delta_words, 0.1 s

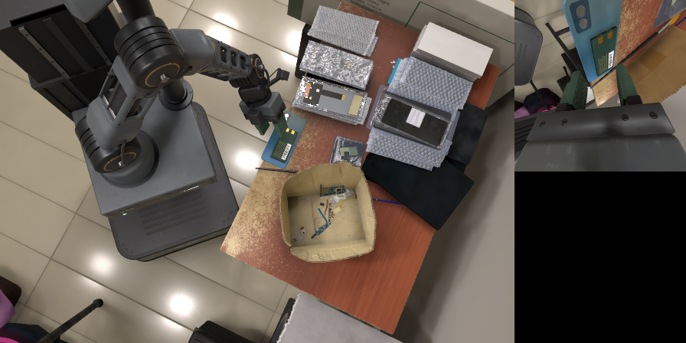R 37 1243 372, 36 79 -49, 82 -52 -23, 46. Camera 1296, 0 98 20, 100 0 0

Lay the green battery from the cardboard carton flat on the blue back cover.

R left 3 up 32 away 1
